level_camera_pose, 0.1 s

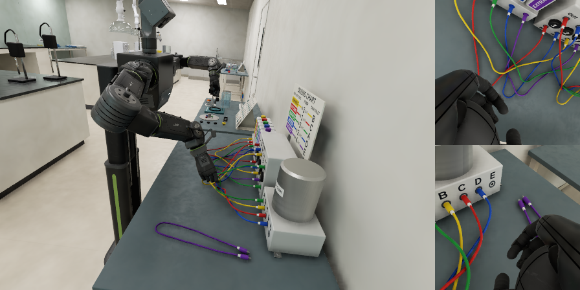R 30 477 751, 30 87 39, 38 27 -89, 11, tips 14 23 90, 14 56 91, 5 37 62, -8 33 56, -18 33 50. L -6 262 1309, -31 32 -90, -44 -88 -16, 11, tips 14 -23 91, 14 -56 92, 6 -37 62, -9 -33 55, -18 -33 50. Base. Camera 628, 4 41 91, 100 -9 0
R508619438530587539538527411011t500500500i500500500m500500500r500500500l500500500 L499565577469532410456412484011t500500500i500500500m500500500r500500500l500500500 B500500500

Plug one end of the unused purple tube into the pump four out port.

R509624422538589526524518405011t500499500 L499566577469532410456412484012m500501500
